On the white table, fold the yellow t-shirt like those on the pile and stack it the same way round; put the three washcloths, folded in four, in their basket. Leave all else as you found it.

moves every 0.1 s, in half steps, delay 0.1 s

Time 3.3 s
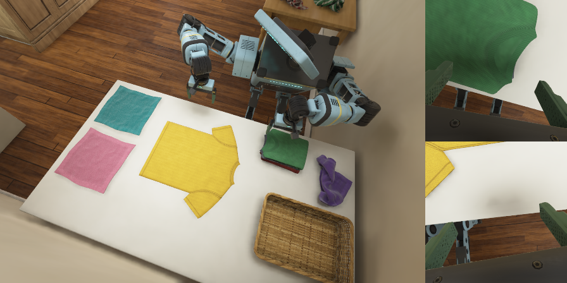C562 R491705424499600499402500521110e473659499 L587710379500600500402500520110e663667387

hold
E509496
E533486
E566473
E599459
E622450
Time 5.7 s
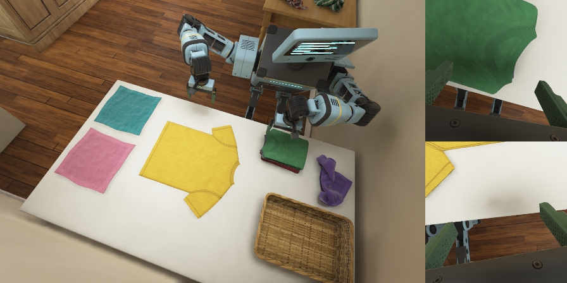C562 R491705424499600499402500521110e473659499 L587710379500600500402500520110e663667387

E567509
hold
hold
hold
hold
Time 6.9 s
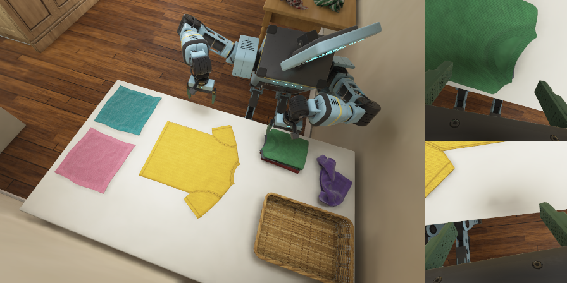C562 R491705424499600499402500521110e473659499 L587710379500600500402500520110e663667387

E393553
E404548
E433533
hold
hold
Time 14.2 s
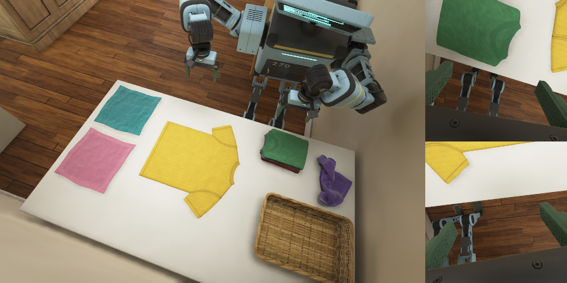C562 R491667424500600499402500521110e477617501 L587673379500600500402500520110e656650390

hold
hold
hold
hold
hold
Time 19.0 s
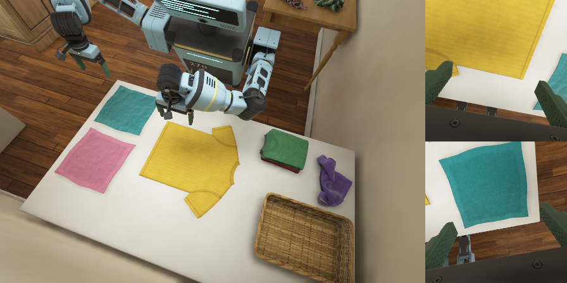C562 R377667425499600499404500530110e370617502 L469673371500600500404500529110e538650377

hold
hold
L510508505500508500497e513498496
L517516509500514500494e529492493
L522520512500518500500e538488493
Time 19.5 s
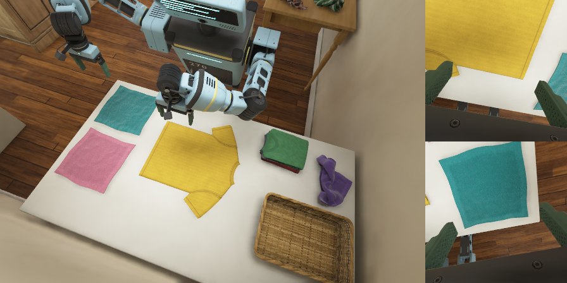C562 R376667425499600499404500530110e370617502 L469673372500600500405500531108e539649377

L525520513500520500496e536488493
L526524515500520500500e540490494
L526522515500520500496e536490495
L527524515500522500500e541490496
L530528516502524499496e539492497
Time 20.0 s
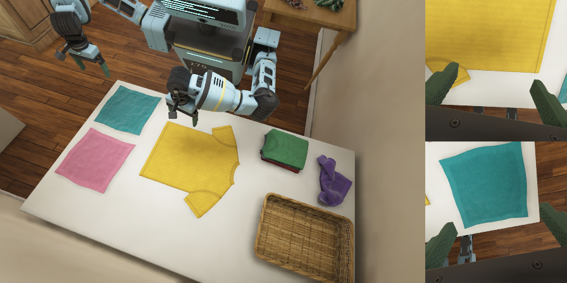C562 R376667425499600499404500530110e370617502 L476679376500600499412500548096e549646375

L530524516500524500500e539486498
L532526517500526500495e539486498
L533528519500526500500e537500499
L532530517500526500495e537514497
L534532517502528499500
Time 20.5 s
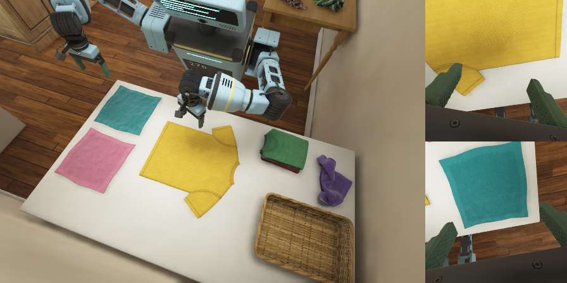C562 R376667425499600499404500530110e370617502 L484687380500600499426500567087e560644374

L535530519502528499495
L536532520500528500500
L536532520500528500495
L536532520500530500500
L535532519500530500496
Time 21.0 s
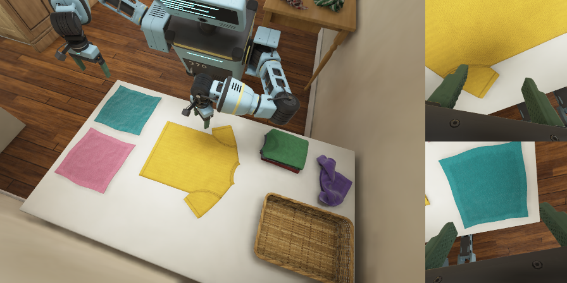C562 R376667425500600499404500530110e370616502 L494695386500600500447500584072e569650374

L537532518499528498500
L537532518499528498495
L535532519500528500500
L536532520500528500495
L535530519500528500500
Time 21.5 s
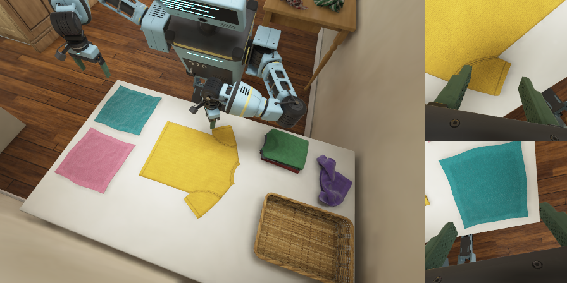C562 R376667425500600499404500530110e370616502 L505705392500600500474500597058e581657375

L532530517500528500496
L532530517500526500500
L533528519502526499496e532510509
L531526518502524499500
L530526516500524500496
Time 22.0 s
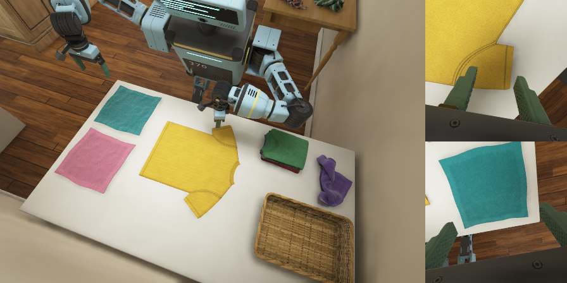C562 R376668425500600499404500530110e370617502 L514713397500600500500500600050e589661378

L527526515500522500500
L527526515500522500497
L526522515499520498500
L525522513499520498497
L522520512500518500500
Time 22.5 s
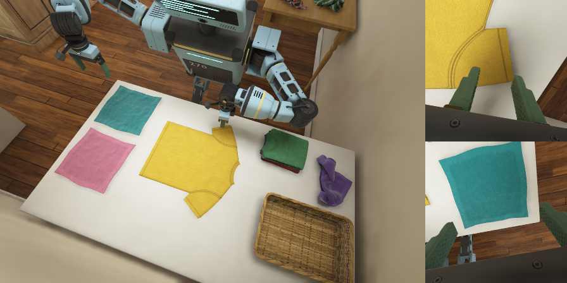C562 R376667425499600499404500530110e370617502 L521719401500600500519500598043e595665380

L520518511500516500500
L512512507500510500500
hold
hold
hold
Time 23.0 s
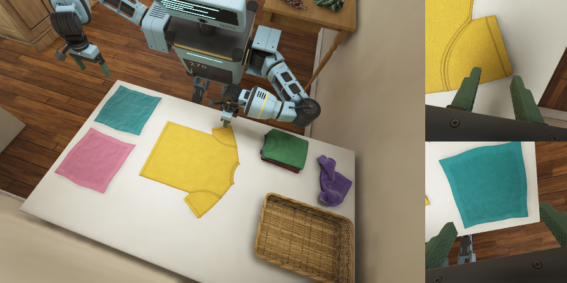C562 R376667425499600499404500530110e370617502 L525723403500600500530500595040e599667382

hold
R497502503
R492508507499500498500
R487512512499502496500
R484518515499502496500e491520519
R481524519499502496500e492524521
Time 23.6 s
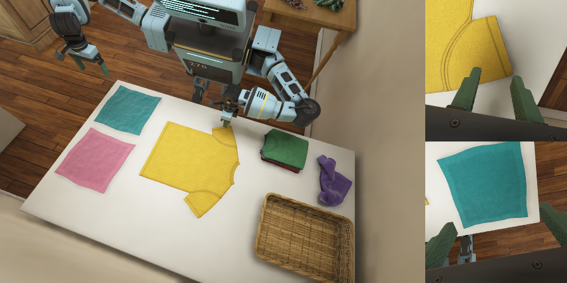C562 R374669427501600499405502530110e369619504 L525723403500600500530500595040e599667382

R480530523498500494500e489534524
R480538525498500492500e485544527
R484546522499498490500e483552526
R489554520499496490500e482560522
R495560518498494488500e483566520
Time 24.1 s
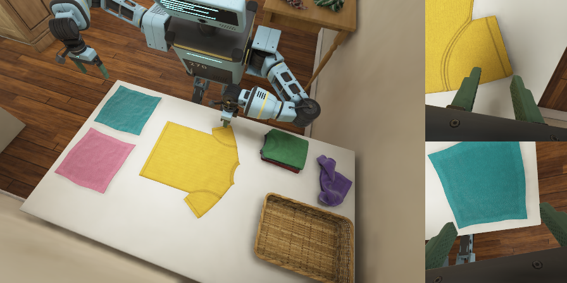C562 R369681433509600497405510529110e364633512 L525723403500600500530500595040e599667382

R505566511498490486500e483572514
R516570504498486486500e484576501
R526572496496484487500e486582494
R540574486496478487500e487586485
R553572475496474487500e488588468
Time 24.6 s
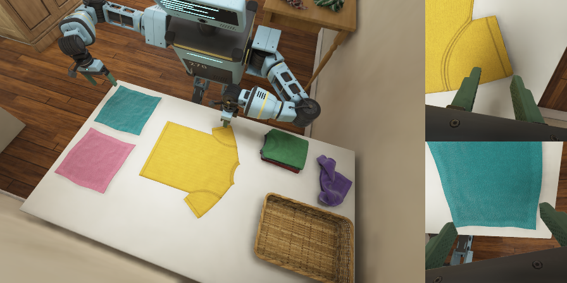C562 R373699434522597496404522518110e360650514 L525723403500600500530500595040e599667382

R564568470496470489500e492586461
R574560463493464490500e496576447
R584554460493460492500e500572437
R591542455492458494500e504560425
R595536454491456499500e508550418
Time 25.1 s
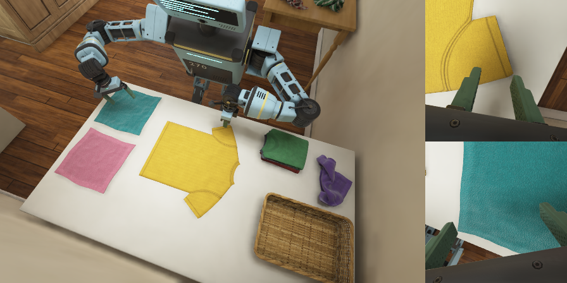C562 R393716425532595501406532485110e359673501 L525723403500600500530500595040e599667382

R598528457490454501500e511540413
R597520462490452503500e514528410
R594512465489452505500e520516408
R589508469488454508500e523506411
R580506475489456512500e526498413
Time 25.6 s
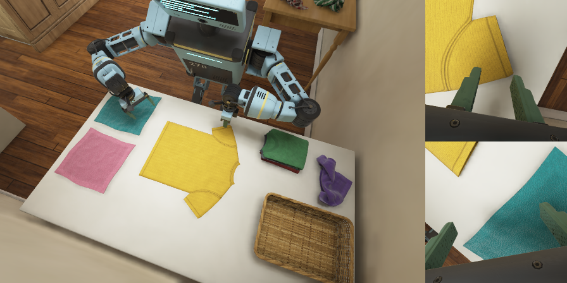C562 R420722414528596506422526443110e363682476 L525723403500600500530500595040e599667382

R574504482490456514500e525492419
R567502486490458514500e527484425
R555500489491462513500e528480433
R548500492491466513500e526478440
R539500492491470513500e525476446
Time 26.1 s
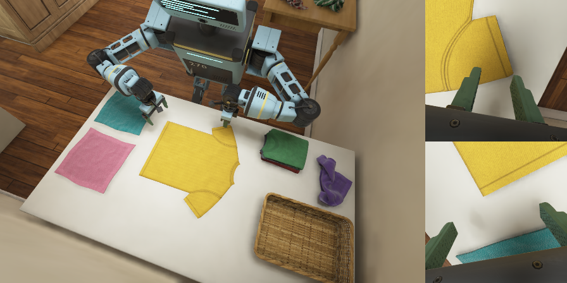C562 R439723409512599505451510414110e371678451 L525723403500600500530500595040e599667382

R532500494491474513500e526478454
R524498497493478512500e520480464
R518500499495482510500e517482472
R512500498496486507500e513486479
R506500500499492504500e507492489
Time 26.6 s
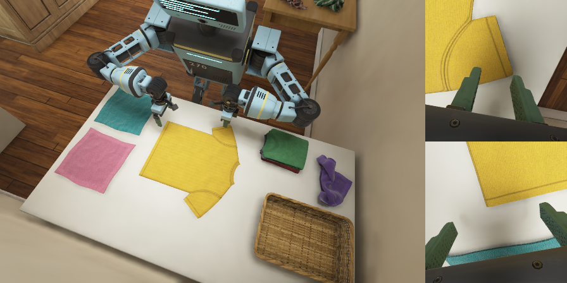C562 R445723408501600500467501405110e376674443 L525723403500600500530500595040e599667382

R504500499
R502502499500500500500
hold
hold
hold
E500508
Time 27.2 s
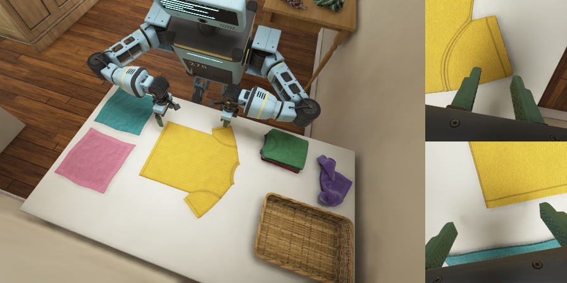C562 R446723408500600500470500405110e377673441 L525723403500600500530500595040e599667382

E500528
E500549
E500557
E500545
hold
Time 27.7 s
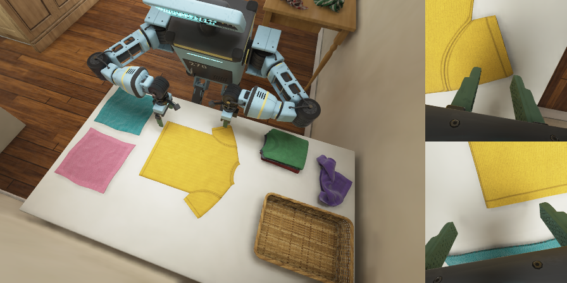C562 R446723408500600500470500405110e377673441 L525723403500600500530500595040e599667382

hold
hold
hold
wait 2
R500506500500500500490 L501506502
R502512499500500500478 L502512501
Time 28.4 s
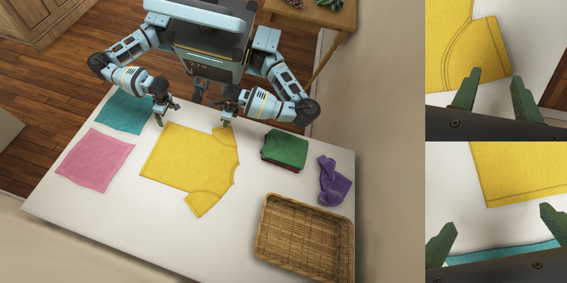C562 R446723408500600500470500405110e377673441 L525723403500600500530500595040e599667382

R502516499 L502516501
R504518499500500500482 L502518501500500500497
R504520499 L502520501500500500497
R504520499500500500485 L502522501
R502522499 L502522501
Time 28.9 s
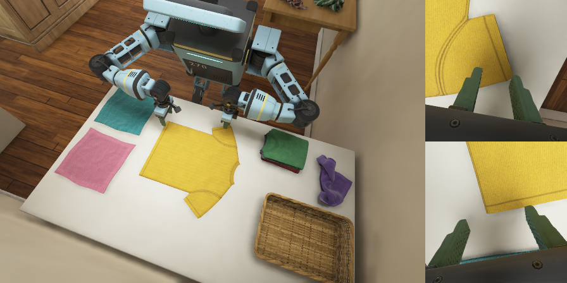C562 R447728408500600500470500405068e378675441 L526728403500600500530500595037e600669383

R502522499500500500484 L502522501
R502522499 L502522501
R502522499500500500485 L502524501
R502522499 L500524500e500506500
R502522499 L500522500
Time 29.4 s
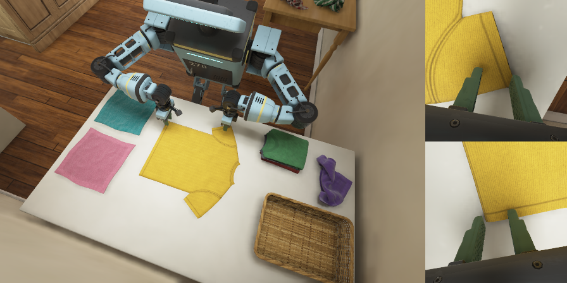C562 R447735408500600500470500405031e379679441 L526735404500600500530500595037e600673384

R500520500 L500520500
R500518500 L500518500
R500516500 L500516500
R500514500 L500514500
R499508498 L500508500
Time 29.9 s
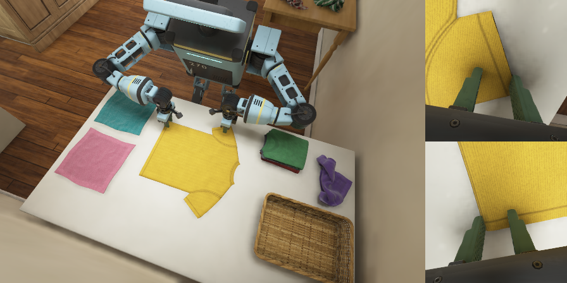C562 R447739408500600500470500405031e379681442 L526739404500600500530500595037e600675384

hold
R500500500 L500500500500500500497
L500500500500500500496
hold
L500500500500500500503
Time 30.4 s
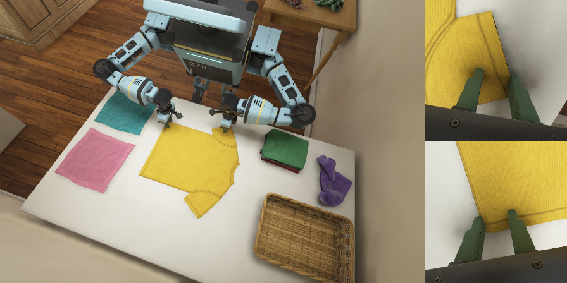C562 R447740408500600500470500405031e379682442 L526740404500600500530500595033e600676384

hold
hold
R500502500 L500502500
R500506500 L500504500
R500506500 L500506500
R500504500499500498500
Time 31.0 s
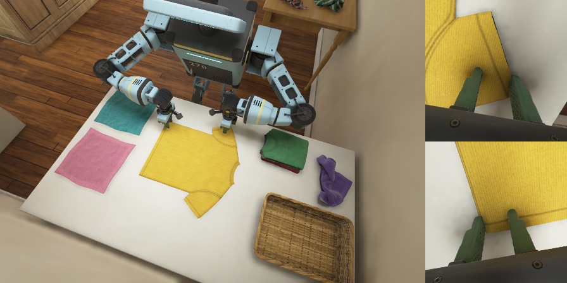C562 R447741408500600500470500405031e379682442 L526740404500600500530500595036e600676384

L500504500
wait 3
R500502500
R500504500500500500495 L499504498500500500494
R499504498 L499504496
R499502496500500500494 L498504494500500500490
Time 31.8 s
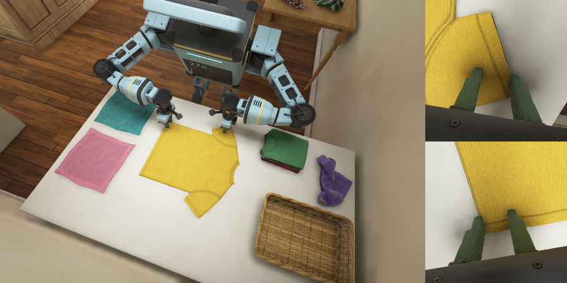C562 R447741408500600500470500405027e379683443 L526740404500600500530500595036e600676384

R498502494 L498504492
R498502492500500500495 L498504492500500500492
R498502492 L497504490
R498502494500500500495 L498504492498498501494
R498502492 L498504492
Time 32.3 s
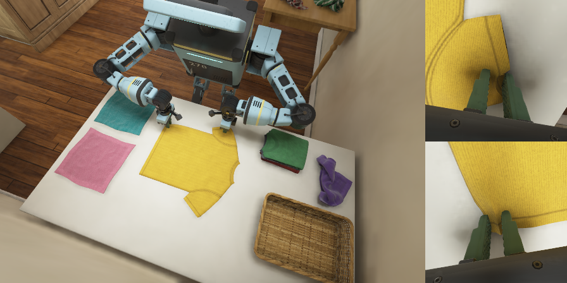C562 R447741406500600499470500405011e379682442 L526740402500600500530500595013e600676384

R500502492500500500497 L498504492500500500496
R498502492 L497504490
R498502494 L498504492500500500497
L498504494
L499504496500500500504
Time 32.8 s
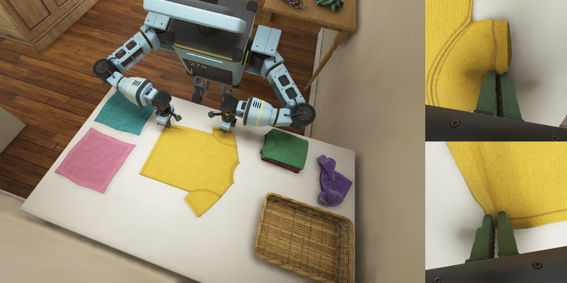C562 R446741405500600499470500405006e379682442 L525740401500600500530500595005e600676384

hold
R499504498500500500495 L499504498500500500495
hold
hold
hold
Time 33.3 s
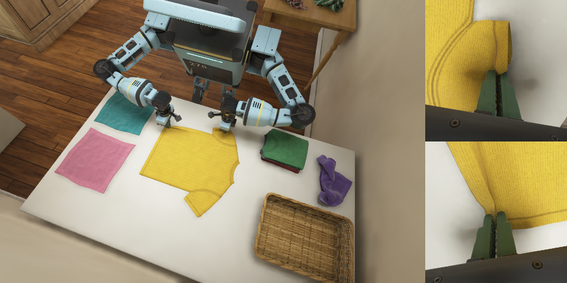C562 R446741405500600499470499405004e379682442 L525740400500600500530500595004e599676384

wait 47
R499498498 L499494496
R499494498e501490496 L498482494
R499490496502500499500 L497472490
R499488496 L496468489
R499488496506500498500 L495468485504500499500
R498486494510500497500 L494466481508500498500
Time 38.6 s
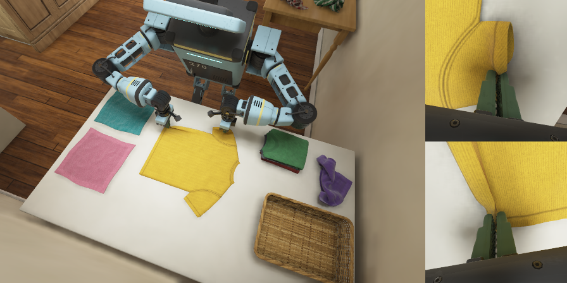C562 R446739404501600501470501405004e379680441 L524734398500600501530499595004e599672383

R497486490510498497500 L493464477510500497500
R497486490510498497500 L492464475508500498500
R497486490511500496500 L489466472508500498500e491476492
R496486489513500496500 L488466466510500497500e489476491
R496486487513500496500 L488468462510500497500e485482492
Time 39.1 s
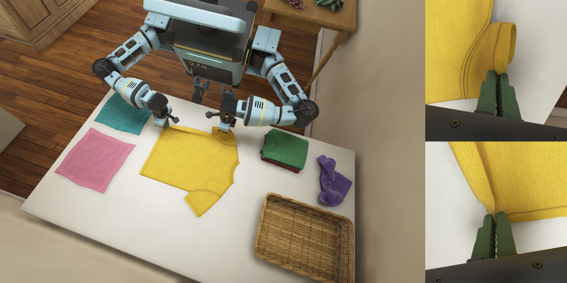C562 R445735402504599510470510405004e380679439 L522726392502600507530492595004e598667381

R493488485511500496500 L487472456510500497500e483486491
R493488485511500496500 L485476452510500497500
R495490485513500496500 L485478450510500497500
R495490483513500496500 L482482449510500497500
R494494481513500496500 L482488447510500497500
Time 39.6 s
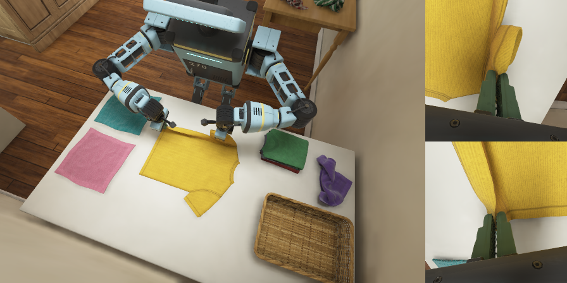C562 R444732398507597521471523407004e383677437 L519718380505598517529482594004e592663379

R494496481513500496500 L482496447510500497500
R494496481513500494500 L484500446510500497500
R495498483513500494500 L484506446510500497500
R495502485513500496500 L482510449510500497500
R495504485513500496500 L483516453510500497500e455504491
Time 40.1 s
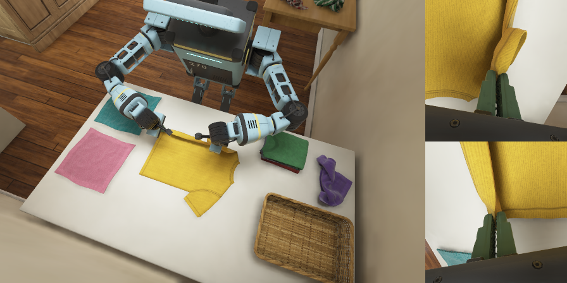C562 R442731393512593533472535411004e386678433 L514717365508596526529472592004e582664376

R495504485513500496500 L487522456508500498500e458504492
R496506487513500496500 L488524460508500498500e458508494
R498510488513498496500 L489528464508500498500
R496510489511500496500e517498486 L488530468508500498500
R498510492511500496500e515494487 L489532472507500496500
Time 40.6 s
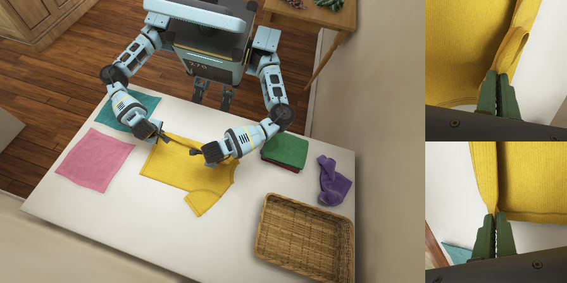C562 R441732389515588545474547416004e392679429 L510723353510593535528464589004e570666374

R498508492509500495500e515494487 L493530477507500496500
R498510492510500497500e515496489 L494530481508500498500
R498510494508500498500e515500489 L495532485
R499510496 L496530487502500499500
R499508496 L496526489
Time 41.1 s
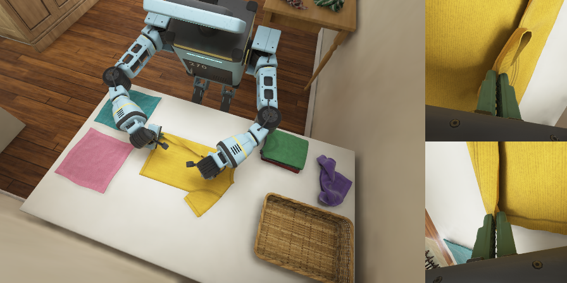C562 R440735387518583553475556421004e396678425 L508732347513590541527457586004e560671374

R499510498 L496526493
R499506498 L499514496
hold
hold
R500500500502500499500
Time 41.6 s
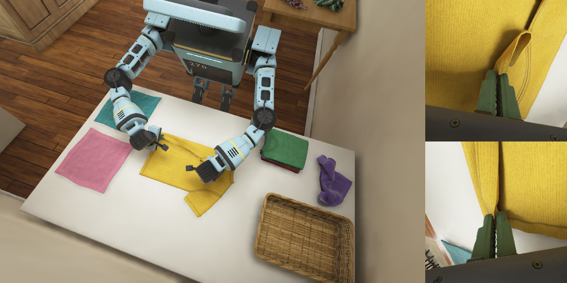C562 R440737386518583553476556421004e397679425 L508736345513590541527457586004e556673374

hold
hold
hold
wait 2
R499498498500500500510 L499500498502500499510
R498496494500500500513 L498498494502500499513
